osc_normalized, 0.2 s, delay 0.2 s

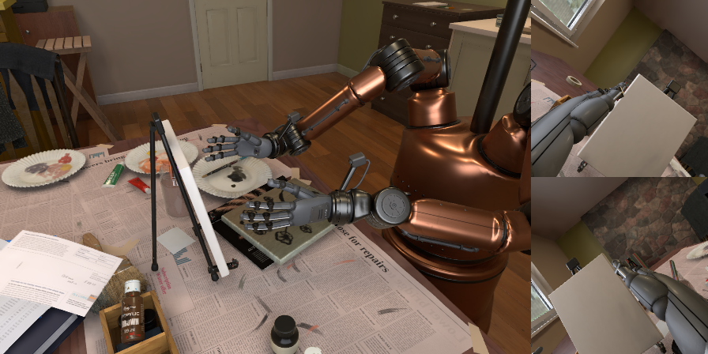R 699 -76 935, 60 80 8, 78 -60 15, 30, tips 58 74 73, 27 113 88, 5 120 94, -18 114 89. L 718 86 941, 46 -89 3, -88 -46 -7, 31, tips 57 -74 72, 28 -113 88, 5 -121 94, -18 -113 90. Camera 977 580 1315, -39 -76 -52, -88 47 -1

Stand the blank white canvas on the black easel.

[-0.085, -0.011, 0.033, 0.000, 0.000, 0.000, 0.23, 0.000, 0.000, 0.000, 0.000, 0.000, 0.000, 0.000, 0.000, 0.000, 0.000, 0.000, 0.000, -0.079, 0.025, 0.029, 0.011, -0.004, -0.008, 0.24, 0.000, 0.000, 0.000, 0.000, 0.000, 0.000, 0.000, 0.000, 0.000, 0.000, 0.000, 0.000]
